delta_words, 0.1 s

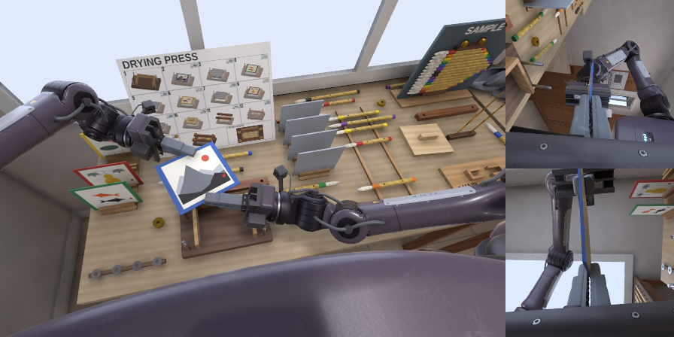R -84 458 201, -99 -14 7, -14 99 6, 2. L -137 446 306, 95 14 -28, 14 -99 -5, 2. Base. Head -12 59. Camera 1456, 0 86 51, 100 0 0

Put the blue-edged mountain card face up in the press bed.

R right 0 tipaway 0 close 2 L away 1 tipaway 0 open 33 B500500500 E501499
